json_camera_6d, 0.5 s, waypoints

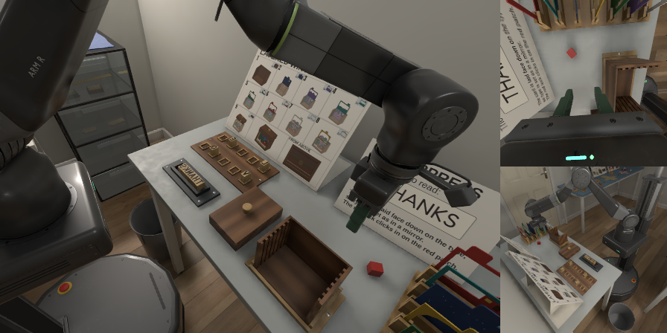R 205 95 455, -7 74 67, -74 41 -53, 41. Base. Camera 1286, 6 -75 -66
{"arm": {"position": [0.205, 0.095, 0.455], "rotation": [0.670, 0.530, -0.521, -0.740, 0.411, -0.533], "gripper": 0.041}, "base": [0.000, 0.000, 0.000]}

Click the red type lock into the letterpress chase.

{"arm": {"position": [0.276, 0.135, 0.442], "rotation": [0.670, 0.525, -0.525, -0.740, 0.414, -0.530], "gripper": 0.041}, "base": [0.000, 0.000, 0.000]}
